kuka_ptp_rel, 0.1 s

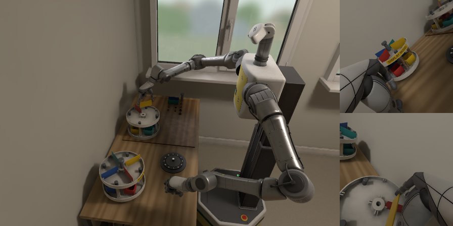R joints 50 50 -55 98 58 -53 30, 711 -178 228, -5 11 -99, 87 49 1, 60, tips 10 -1 134, 17 103 137, 7 48 68, -11 46 60. L joints -26 73 -14 120 26 -19 36, 440 476 148, 20 -5 -98, -94 27 -21, 12, tips 16 -31 122, 18 -72 124, 7 -47 80, -11 -43 71. Torso joints 811. Base. Camera 394 1145 1129, 9 -80 -59, -99 -12 2

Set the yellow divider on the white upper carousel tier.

R: PTP_REL {A1 2.45, A2 -2.69, A3 -1.54, A4 -3.98, A5 2.32, A6 0.92, A7 -3.45}
R: GRIP(44.8)
L: GRIP(11.8)
